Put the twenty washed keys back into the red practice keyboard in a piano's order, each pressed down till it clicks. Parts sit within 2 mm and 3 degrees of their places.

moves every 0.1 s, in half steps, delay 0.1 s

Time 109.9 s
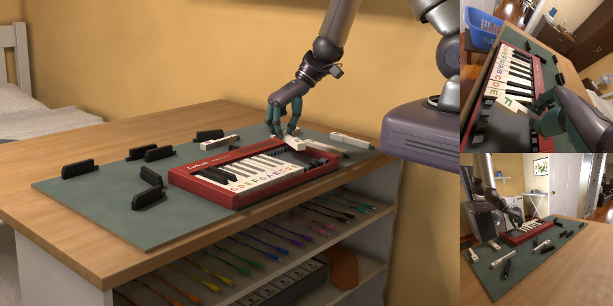C518 R536599588500600500408500460008t515536624i524558626m506559625r490542556l478542551e576470563

R484510442500438500500
R489518462500456500500
R494526478500474500500
R498530489
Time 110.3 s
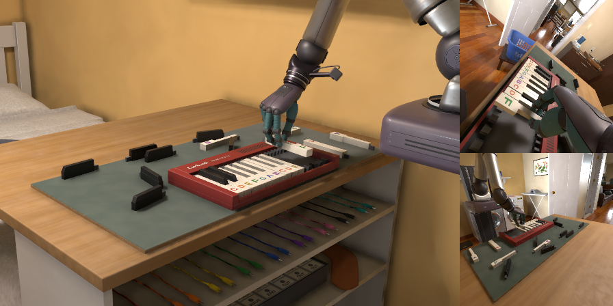C518 R533601579500600500428500431008t515536624i524558626m506559625r490542556l478542551e571472562

R500526496498496501500
R502520499
R501510502500500500500
R503504501
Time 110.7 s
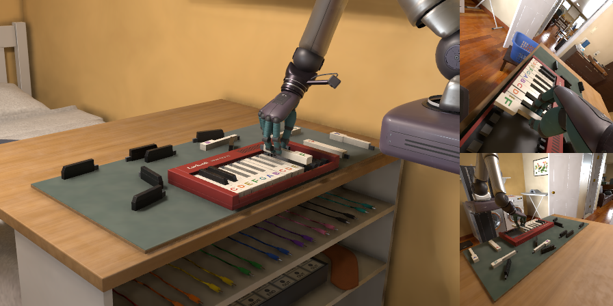C518 R533605578500600500430500428008t515536624i524558626m506559625r490542556l478542551e568476564

hold
hold
R500500504498500501500
R498502508494502501500
R496504509492502498500
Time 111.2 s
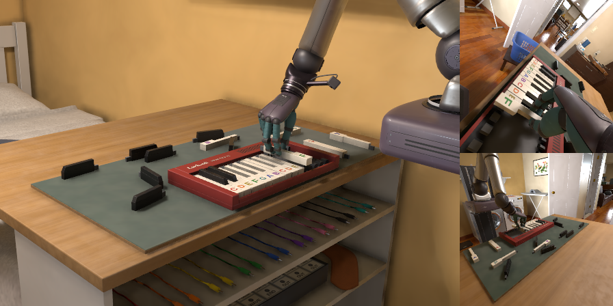C518 R533606578500600500430500428008t515536624i524558626m506559625r490542556l478542551e568476565

R497508507492500495500
R499510503494500494500
R501512502
R502508499i498492497r500501500
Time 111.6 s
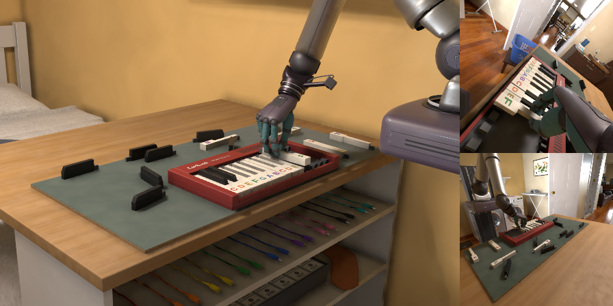C518 R532607579502600495430498429008t515536624i524558626m506559625r490542556l478542551e566479566

R503506498501500502500t502510497i498494498m500495498
Rt501503499i500498499m500498499
Rt500499500i501501500m500501500r500499500
Rt500497500i501503500m500504500
